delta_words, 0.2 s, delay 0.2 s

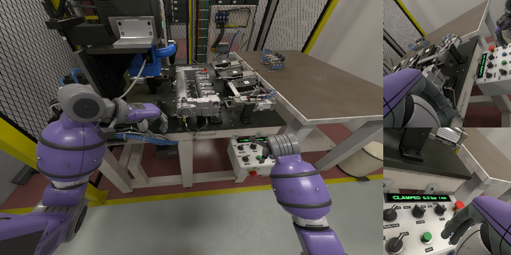R 325 506 323, 0 100 0, 66 0 75, 47, tips 15 16 124, 24 78 125, 6 78 125, -10 40 66. L -116 330 310, 13 98 12, -73 18 -66, 21, tips 15 -29 124, 23 -65 125, 6 -65 125, -10 -40 66. Base. Head 6 45. Camera 1426, 0 71 71, 100 0 0

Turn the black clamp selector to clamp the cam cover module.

done
